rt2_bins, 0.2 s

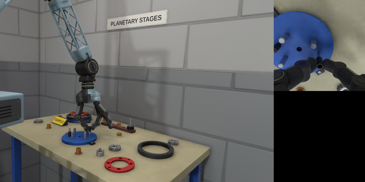R 581 -74 66, -7 -12 -99, 58 -81 6, 7, tips 0 -16 175, 30 101 174, 0 14 177, -30 94 176. Base. Camera -239 -569 348, 94 31 -11, 32 -95 5

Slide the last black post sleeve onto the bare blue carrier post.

0 128 128 124 128 128 128 255 128 128 128 128 128 128 128 128 128 128 128 128 128 128 128
